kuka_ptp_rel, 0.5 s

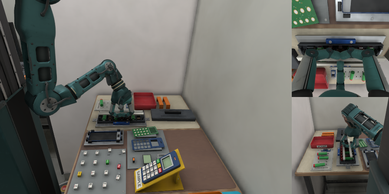R joints -38 -15 125 -34 -92 -114, 297 109 30, 0 9 -100, -84 54 5, 6, tips 0 -7 135, 6 4 135, -17 10 136. Torso joints 742. Base. Camera 280 -575 496, 17 87 -46, 99 -16 5

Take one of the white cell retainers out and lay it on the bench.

PTP_REL {A1 2.24, A2 1.01, A3 3.06, A4 0.26, A5 -2.34, A6 -2.99}
GRIP(0.0)
SET_thumb({thumb_x 0.0, thumb_y 2.3, thumb_z -2.2})
SET_index({index_x -2.2, index_y -1.1, index_z -2.1})
SET_middle({middle_x 2.1, middle_y -1.1, middle_z -2.1})
